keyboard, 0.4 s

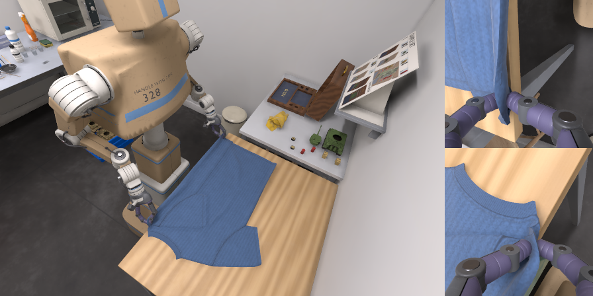R -211 962 398, 37 80 -48, -91 42 1, 1, tips 0 5 143, 0 22 146. L 84 975 945, 41 88 -24, -76 47 44, 0, tips 0 -5 143, 0 -21 145. Base. Camera 1795, 8 75 66, 99 -10 0

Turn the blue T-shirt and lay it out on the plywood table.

R> z21 thumb 0 -38 9 index 0 23 8 L> z10 thumb 0 50 21 index 0 -43 25
